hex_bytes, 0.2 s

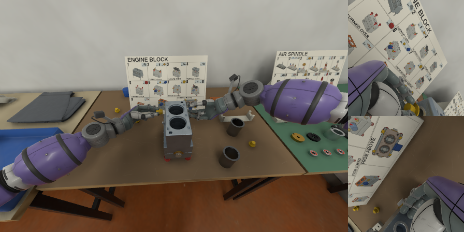R 69 324 364, -100 0 -6, -1 97 26, 38, tips 15 21 124, 24 73 125, 6 73 125, -10 40 66. L -74 327 350, 100 -1 6, 5 -18 -98, 7, tips 15 -35 124, 24 -58 125, 6 -55 125, -10 -43 56. Base. Head 0 45. Camera 1265, 0 71 71, 100 0 0

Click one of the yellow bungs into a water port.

8008008008008008009B58008008008008008008008008008008008008057FE80A7F880E801FFF800800800800800800800800800800800800800800800800800
